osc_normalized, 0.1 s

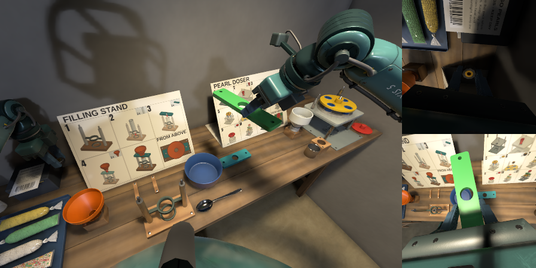R 453 -177 345, 47 29 -83, 51 -86 -1, 47. L 530 456 120, 1 -9 -100, 98 18 0, 29. Base. Camera 113 -8 577, 74 -7 -67, -10 -99 0

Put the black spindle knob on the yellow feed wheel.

[0.000, 0.000, 0.000, 0.000, 0.000, 0.000, 0.35, -0.001, -0.005, 0.147, 0.000, 0.000, 0.000, 0.65, 0.000, 0.000, 0.000]
